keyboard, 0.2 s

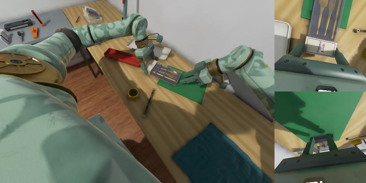R 245 394 318, -50 82 29, -50 0 -87, 40. L 73 401 415, 35 91 -23, -52 -2 -86, 90. Base. Camera 423, 0 86 52, 100 0 0

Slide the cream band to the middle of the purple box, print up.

R> a2 f3 w1 L> d4 s3 x7
